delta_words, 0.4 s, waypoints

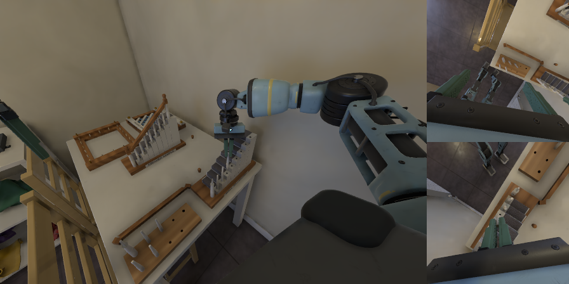R 60 388 423, 2 96 -26, -100 1 -3, 6. L -320 156 125, 0 100 0, 54 0 84, 110. Base. Head -29 38. Camera 607, 0 62 79, 100 0 0

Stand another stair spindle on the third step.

R down 11 tipaway 0 close 6 L right 0 B500500500
